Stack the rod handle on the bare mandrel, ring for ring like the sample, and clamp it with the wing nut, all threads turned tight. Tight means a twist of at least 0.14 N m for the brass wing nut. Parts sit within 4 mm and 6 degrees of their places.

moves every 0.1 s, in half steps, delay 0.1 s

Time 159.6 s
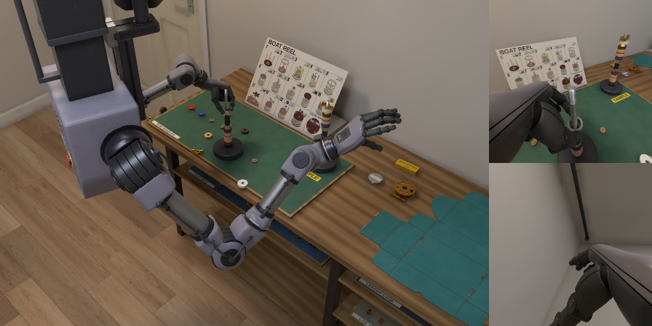C541 R588722532598518508519402499096t515488623i526605624m505606625r484606622l460602603e481779482 L477793659527587459424493436011t516472624i522436625m505455563r488457556l472460550e373777633

L498506501
L500508500
L500508500t501487496
L500510500
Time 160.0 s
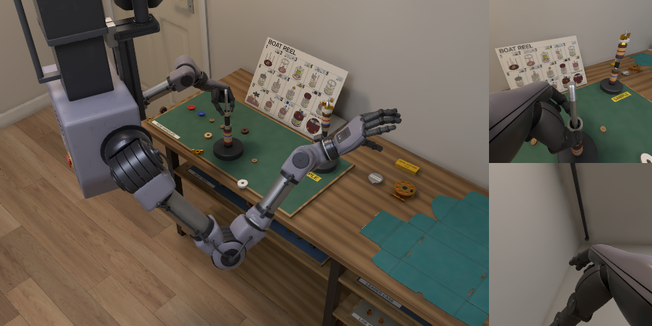C541 R588722532598518508519402499096t515488623i526605624m505606625r484606622l460602603e481779482 L477795660527587459424493436011t516472624i522436625m505455563r488457556l472460550e373778632

L500512500
L500512500
L500510500
L500508500
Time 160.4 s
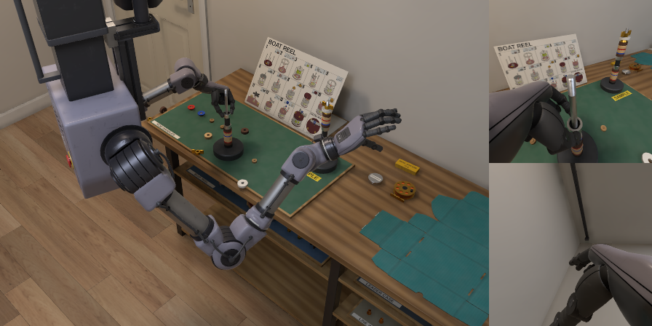C541 R588722532598518508519402499096t515488623i526605624m505606625r484606622l460602603e481779482 L477797660527587459424493436011t514472624i522436625m505455563r488457556l472460550e373778631

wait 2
Lt502490498i499509497
Lt501497499i500503499
Lt500501500i500499500
hold
Lt500501500
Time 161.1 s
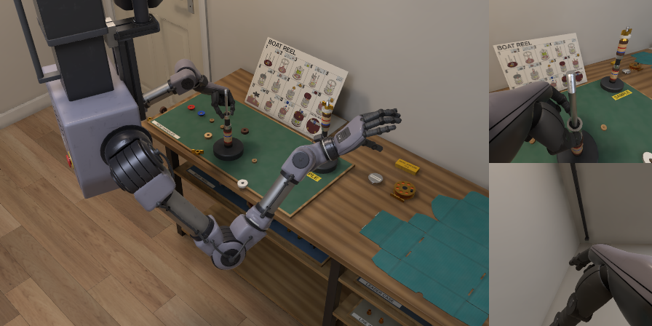C541 R588722532598518508519402499096t515488623i526605624m505606625r484606622l460602603e481779482 L477798660527587459424493436013t514473624i522435625m505455563r488457556l472460550e373779630

Li500499500
Lt500503500i500497500
hold
Lm500500502r500501502l500501501
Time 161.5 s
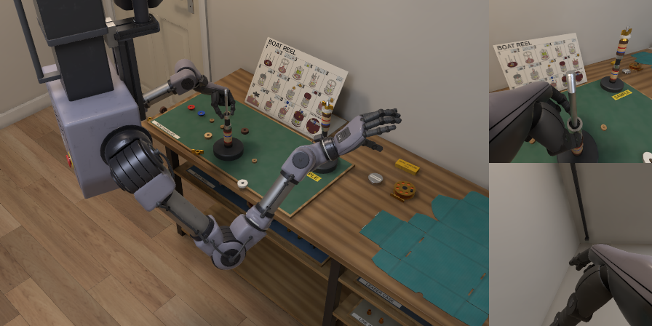C541 R588722532598518508519402499096t515488623i526605624m505606625r484606622l460602603e481779482 L477798660527587459424493436015t514475624i522433625m505455563r488457556l472460550e373779630

Lt501501500i500499500m500501506r500501505l500501504
L500500503t501502500i500498500m500500506r500501505l501502506
L494500509t501505500i501494500m500500506r500501506l500501506
L488498521t500507500i500493500m500500505r500501505l500501504
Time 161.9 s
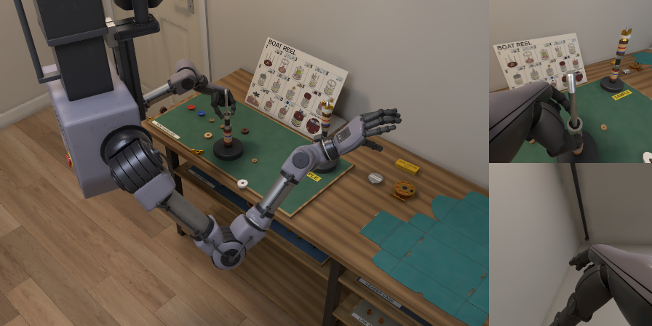C541 R588722532598518508519402499096t515488623i526605624m505606625r484606622l460602603e481779482 L477798660527587459424493436018t515477624i522431625m505456568r488459560l473461554e373779630

L476492536m500501504r500501504l500500503
L471488549
L475496559m500500501l500500501
L486510564499500498500m500500501
